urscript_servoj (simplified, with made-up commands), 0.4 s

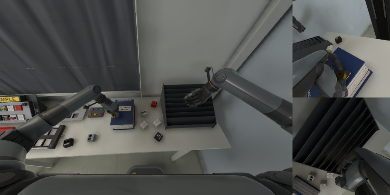R joints 20 76 -23 115 97 -80 122, 501 -250 252, -3 87 -50, 2 -50 -87, 13, tips 17 32 123, 25 62 125, 6 61 125, -14 62 121. L joints 26 57 -39 97 98 -75 -80, 482 230 101, 0 0 -100, 27 96 0, 9, tips 18 -27 108, 25 -62 109, 6 -44 65, -13 -42 58. Torso joints 722. Base. Head 0 50. Camera 128 -1 722, 64 0 -77, 0 -100 0
right: servoj([0.3536, 1.3202, -0.3992, 2.0038, 1.6905, -1.3925, 2.1338])
right: rq_move(220)
right: set_thumb([0.017, 0.032, 0.123])
right: set_index([0.025, 0.062, 0.125])
right: set_middle([0.006, 0.061, 0.125])
right: set_ring([-0.014, 0.062, 0.121])
left: servoj([0.4620, 0.9994, -0.6720, 1.6849, 1.7073, -1.3123, -1.3880])
left: rq_move(230)
left: set_thumb([0.018, -0.027, 0.108])
left: set_index([0.025, -0.062, 0.109])
left: set_middle([0.006, -0.044, 0.065])
left: set_ring([-0.013, -0.042, 0.058])
set_torso([0.722])
set_base([0.000, 0.000, 0.0000])
set_head([-0.0016, 0.8803])

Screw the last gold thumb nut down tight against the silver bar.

right: servoj([0.3544, 1.3203, -0.3978, 2.0017, 1.6933, -1.3942, 2.1319])
right: rq_move(219)
right: set_index([0.024, 0.062, 0.125])
left: servoj([0.1693, 1.0941, -0.5552, 1.9648, 1.3291, -0.8724, -0.5615])
left: rq_move(213)
left: set_thumb([0.017, -0.022, 0.108])
left: set_index([0.025, -0.066, 0.110])
left: set_middle([0.006, -0.044, 0.066])
set_base([0.000, 0.000, -0.0003])
